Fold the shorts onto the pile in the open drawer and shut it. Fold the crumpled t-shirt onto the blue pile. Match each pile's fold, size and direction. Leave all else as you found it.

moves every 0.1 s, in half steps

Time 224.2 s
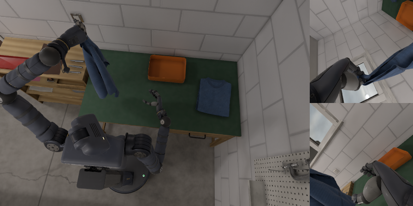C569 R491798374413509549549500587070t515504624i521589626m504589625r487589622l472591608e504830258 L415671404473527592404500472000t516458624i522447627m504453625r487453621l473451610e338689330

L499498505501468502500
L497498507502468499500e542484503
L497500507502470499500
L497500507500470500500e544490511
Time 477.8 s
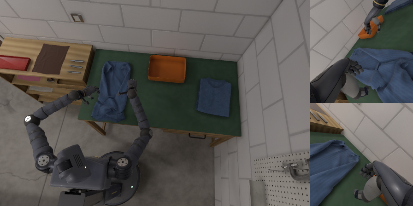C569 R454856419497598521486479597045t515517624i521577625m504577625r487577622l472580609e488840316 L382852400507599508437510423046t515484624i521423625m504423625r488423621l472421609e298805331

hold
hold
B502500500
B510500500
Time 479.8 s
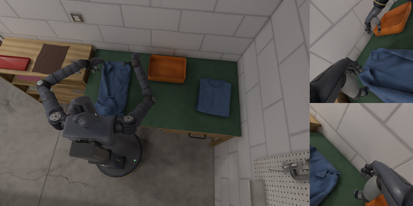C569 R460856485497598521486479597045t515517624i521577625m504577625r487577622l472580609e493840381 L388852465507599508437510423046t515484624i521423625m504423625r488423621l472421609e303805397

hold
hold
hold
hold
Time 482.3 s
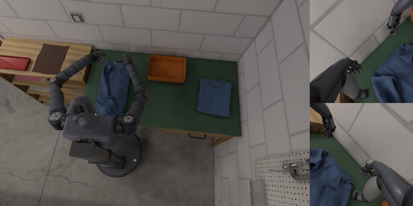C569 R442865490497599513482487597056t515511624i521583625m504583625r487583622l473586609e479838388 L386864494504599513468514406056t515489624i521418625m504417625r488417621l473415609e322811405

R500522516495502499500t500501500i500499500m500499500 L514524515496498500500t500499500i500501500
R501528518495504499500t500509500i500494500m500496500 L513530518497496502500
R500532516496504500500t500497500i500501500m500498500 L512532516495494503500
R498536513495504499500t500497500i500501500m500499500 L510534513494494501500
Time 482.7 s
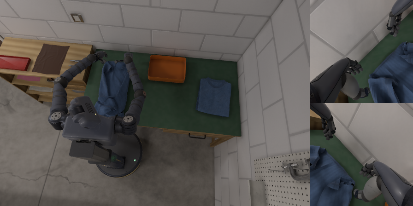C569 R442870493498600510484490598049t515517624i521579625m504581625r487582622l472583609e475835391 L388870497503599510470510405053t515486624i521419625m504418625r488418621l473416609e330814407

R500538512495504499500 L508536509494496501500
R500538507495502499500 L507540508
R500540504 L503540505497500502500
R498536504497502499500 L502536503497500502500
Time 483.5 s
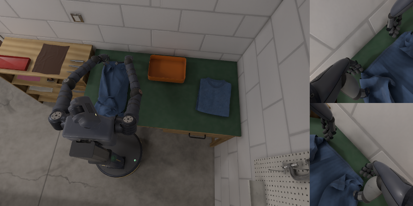C569 R441885495499600504486496599053t515513624i521581625m504581625r487582622l472583609e468833393 L390885499501600503473503404054t515487624i521419625m504418625r488418621l473416609e341820407

R500502500500500500500
L500500500
R500498500
hold
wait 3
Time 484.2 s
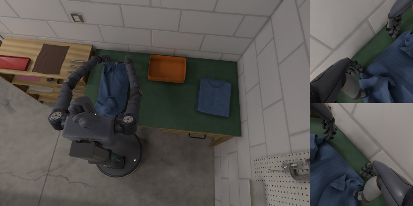C569 R441885495499600504486496599053t515513624i521581625m504581625r487582622l472583609e468833393 L390885499501600503473504404055t515488625i521419625m504418625r488418621l473416609e342820407

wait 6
Lt500501501
hold
hold
Lt500499500
Lt500499499
Li500501500m500501500r500505500l500504500
Lt500494499i500504500m500503500r500507500l500507500
Lt500492499i500506499m500504499r500507500l500507500
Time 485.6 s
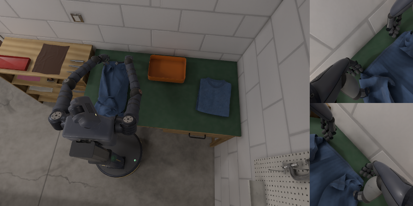C569 R441885495499600504486496599053t515513624i521581625m504581626r487582622l472583609e468833393 L390885499501600503473504404050t515485624i521421625m504420625r488423621l473421609e342820407

Lt500494500i500504500r500505500l500505500
Li500503500m500503500r500504500l500504500
Lr500504500l500504500
Li500502500m500502500
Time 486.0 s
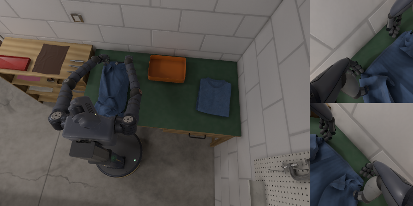C569 R441885495499600504486496599053t515513624i521581625m504581626r487582622l472583609e468833393 L390885499501600503473504404042t515481624i521425625m504424625r488428621l473426609e342820407

Lm500502500r500503500l500503500
Lm500502500
Li500501500r500502500l500502500
Lm500501500
Li500501500m500501500r500501500l500501500
Lr500501500l500501500
hold
Li500501500m500501500l500501500
Lr500501500
hold
Lt500499500l500501500
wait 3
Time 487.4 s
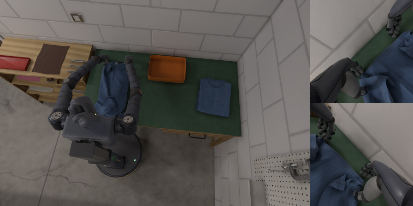C569 R441885495499600504486496599053t515513624i521581625m504581625r487582622l472583609e468833393 L390885499501600503473504404039t515481624i521428625m504427625r488433621l473431609e342820407

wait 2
L500502500
R500502500
L500502500
R500502500 L500504500
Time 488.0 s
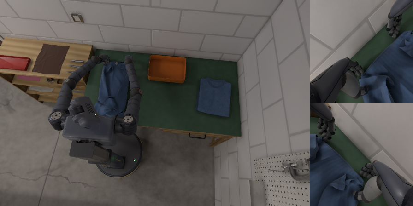C569 R441885495499600504486496599053t515513624i521581625m504581625r487582622l472583609e468833393 L390885499501600503473504404039t515481624i521428625m504427625r488433621l473431609e342820407

R500502500
hold
R500502500 L500502500
R500504500 L500504500
Rt500499500
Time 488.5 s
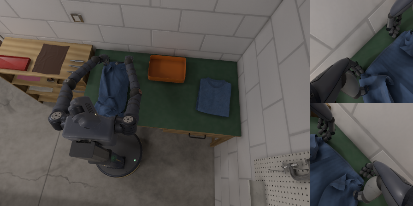C569 R441886495499600504486496599053t515513624i521581625m504581625r487582622l472583609e467833393 L390886499501600503473503404039t515481624i521428625m504427625r488433621l473431609e342820407

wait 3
Rt500505500i500495500m500495500r500495500l500496500 Lt501490499i500505500m500503500
L501504502t502475494i500513497m500507498
Ri500495500m500495500r500495500l500496500 Lt504460486i500521494m500511497r500501500l500501500
Rt500504500i500495500m500495500r500495500l500496500 Lt505460481i499522492m500513496r500504500l500504500
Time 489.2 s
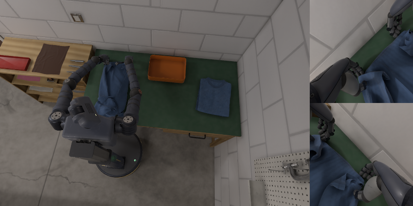C569 R441886495499600503486496599046t515516624i521577625m504576625r488577622l472580609e467833393 L390886499501600503472503404009t516461620i521440623m504434623r488433621l473431609e343820407

Rt500504500i500495500m500495500r500495500l500496500 Lt504473486i499517494m501511497r500505500l500505500
Ri500495500m500495500r500495500l500496500 L500502500t503476487i499518494m501508498r500506500l500506500
Rt500505500i500496500m500495500r500494500l500496500 Lt504476487i500520492m501508498r500505500l500505500
Rt500505500i500496500m500495500r500494500l500496500 Lt504475486i500522492m500509498r500505500l500505500
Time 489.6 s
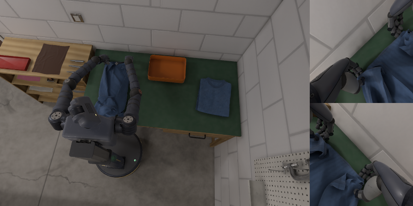C569 R441886495499600503486496599038t515518624i521571625m504570625r488571622l472575609e467833393 L390886499501600504473504404001t517455619i520438624m505440623r488439621l473437610e342820407

Rt500505500i500496500m500495500r500494500l500496500 L500502500t504474485i499523491m500510497r500504500l500504500
Rt500505500i500496500m500495500r500494500l500495500 L500504500i498524491m500510497r500504500l500503500
Rt500506500i500496500m500495500r500494500l500495500 Lt504473484i500525490m500510497r500503500l500503500
R500504500t500506500i500495500m500494500r500494500l500495500 Lt504472484r500503500
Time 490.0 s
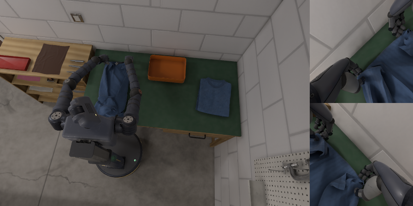C569 R441886495499600503486496599029t515521625i521566625m504564626r488564622l472569609e467833393 L390887499501600504472504404000t518455620i519439625m504443623r488444621l472442610e342820407

Rt500507500i500495500m500494500r500494500l500494500 Lt503471483i501526489m501510496r500503500l500503500
Rt500507500i500495500m500494500r500494500l500494500 Li504527489
Rt500508499i500495500m500494499r500494500l500494500 Lm501510496r500502500l500502500
Rt500509499i500495500m500494499r500494500l500494500 Lt502471482i500528488m500511495r500502500l500502500
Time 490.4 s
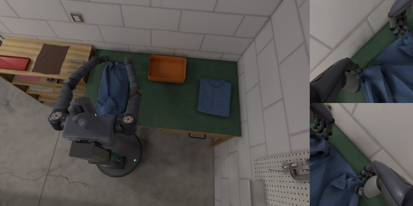C569 R441886495499600503486496599019t515525625i521560625m504557626r487556622l472562609e467833393 L390886499501600504472504404000t519454620i519439626m505444624r488447621l472445610e342820407

Rt500509499i500495500m500494500r500494500l500494500
Ri500495500r500494500l500494500 Lt502470481i499529487l500502500
Rt500502500i500494500m500495500r500494499l500494500 Lr500501500
Ri500494500m500494500l501494500 Lt501469481m500511495
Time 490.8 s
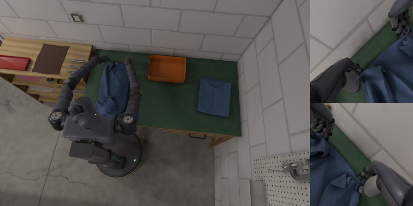C569 R441886495499600504486496599009t515530625i521556626m504552626r487550622l472556610e467833393 L390886499501600504473504404000t520454620i522439626m504445624r488448621l472446610e342820407

Rt500501499i500493499l501494500
R501504502i500492498m500496499 Li497529487m501511495r500501500
Rt502521494i499490496m500495497 Li497530487l500501500
Rt504537486i498483492m501491494 Lr500501500
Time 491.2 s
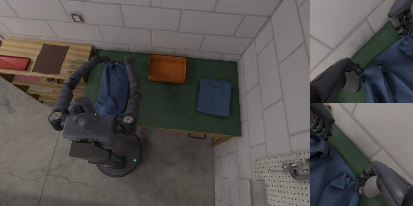C569 R441886495499600504486496599005t515529625i521550626m504548626r487547621l473549610e467833393 L390886499501600504473504404000t520454621i522439627m504446624r488449621l472447610e342820407

Rt507549475i497476487m501487492 Lt501468480m501511494
Li498530486r500501500
R501506502t507546474 L500504500
Rt506546474i497474486m500484491 Ll500501500
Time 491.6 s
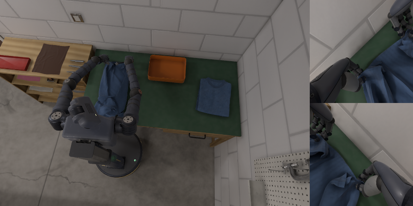C569 R441886495499600504486496599003t515533624i521551626m506551627r487547621l473549610e467833393 L390886499501600504472504404000t520455621i521439627m505446624r488450621l472448610e342820407

Ri497473486m500483491
hold
Rt506546474
Rt507547473i496473485 L498506501
hold
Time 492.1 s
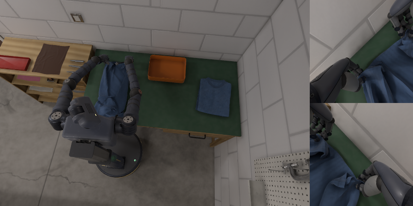C569 R441886495499600504486496599002t515533625i521551626m503551627r487547621l473549610e467833393 L390886499501600504472504404000t520454621i521439627m505446624r488451621l472449610e342820407

hold
hold
hold
hold
L500508500
hold
L498506501
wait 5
L498508501
hold
hold
hold
hold
R502500499 L497500499
R501492497 L499490498500498500500
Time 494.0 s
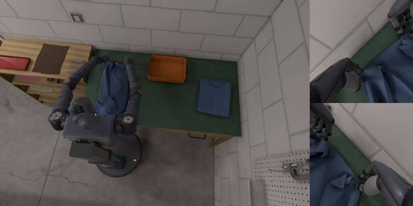C569 R441886495499600504486496599002t515533625i522551626m503551627r487547621l473549610e468833393 L390886499501600504472504404000t520454621i521439627m505446624r488451621l472449610e342820407

R501480495502502499500 L497478495502498499500
R501466490504502500500 L497466490503500498500
R501458486507500500500 L496456486506500499500
R501454483507500500500 L494452483506500499500
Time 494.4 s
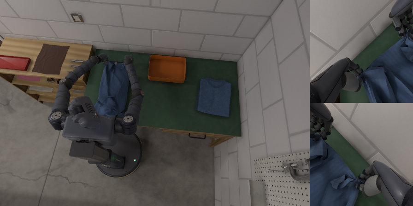C569 R441879493499600507487493599002t515533625i522551626m503551627r487547621l473549610e472837391 L389879497502600507473507404000t520454621i521439627m505446624r488451621l472449610e335818407

R501456478507500500500 L495452480508500498500
R501456474508500502500 L494454475508500498500
R500458469510500501500 L495458473510500497500
R500460469510500501500 L494460471510500497500e453486488
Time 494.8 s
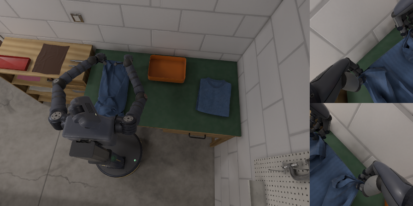C569 R442869488499599514487486598002t515534624i522551626m503551627r487547621l473549610e479841386 L388869492504599513473514405000t520454621i521439627m505446624r488451621l472449610e324816405

R501466471508500502500 L494466471508500498500
R499472475505500501500 L493470474506500499500
R499480479504498500500 L497480479504500500500
R501486486503498501500 L497488488502500499500
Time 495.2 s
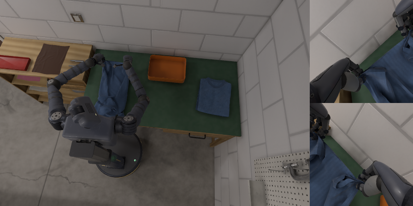C569 R441863483498598519487481597002t515534624i522551626m503551628r487547621l473549610e483845382 L387863487505598519473519406000t520454621i521439627m505446624r488451621l472449610e316814403

R500494493 L499494494502500499500
R499498498
R500500500500500500500
R500498500 L500500500
hold
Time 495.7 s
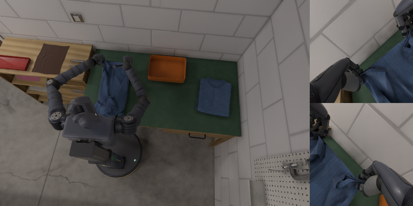C569 R441862482497598520487480597002t515534624i522551626m503551628r487547621l473549610e484845382 L387862486506598520474520406000t520454621i521439627m505446624r488451621l472449610e315814402

hold
hold
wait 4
R499494494 L499494494
R499488487 L497486488
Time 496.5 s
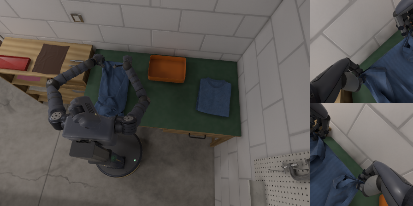C569 R441861481497598520486480597002t515534624i522551626m503551628r487547621l473549610e484845382 L387862485506598520474520406000t520454621i521439627m505446624r488451621l472449610e315814402

R499480479 L497478479
R498472473 L497474472
R498468466 L497468467500502500500
R498466462500500500500 L494464464
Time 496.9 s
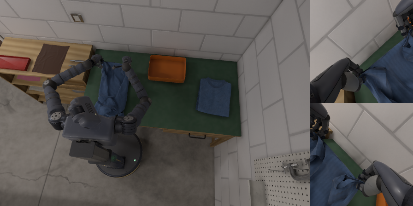C569 R441855475497598520487479597002t515534624i522551626m503551628r487547621l473549610e486846380 L386855479506598520473521406000t520454621i521439627m505446624r488451621l472449610e311812400

R497464460 L492464460
R494466459500500500500 L493466457e475480489
R496468458 L493468457
R496468458500500500500 L493470457
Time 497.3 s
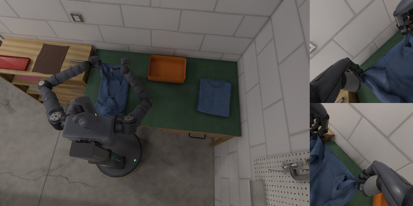C569 R440847466497598521487479597002t515534624i522551626m503551628r487547621l473549610e488846379 L385848469506598520473521406000t520454621i521439627m505446624r488451621l472449610e305808398

R495472461 L495472461
R494478466 L494476466
R496484474e509496499 L496482474
R499490482 L497488483
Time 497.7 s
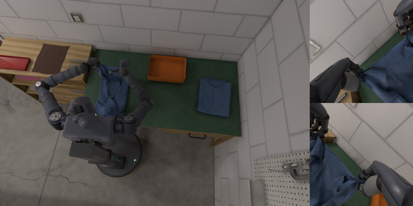C569 R439843459497598521487479597002t515534624i522551626m503551628r487547621l473549610e490846378 L384843463506598520473521406000t520454621i521439627m505446624r488451621l472449610e301806395

R499494491 L499494491
hold
hold
hold
hold
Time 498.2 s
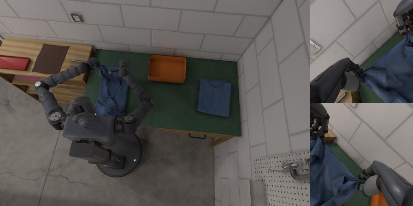C569 R439842458497598521487479597002t515534624i522551626m503551628r487547621l473549610e490846378 L384842462506598520473520406000t520454621i521439627m505446624r488451621l472449610e301806395

B495500500
B484500500
B471500500
B459500500
